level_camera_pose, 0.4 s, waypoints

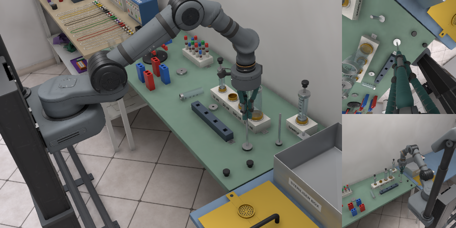R 154 905 1132, 0 100 0, 23 0 -97, 7. Base. Camera 1069, -8 60 79, 99 13 0
R539726533500600500523500403007 B500500500

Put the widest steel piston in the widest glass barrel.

R537692544506600502556499417000
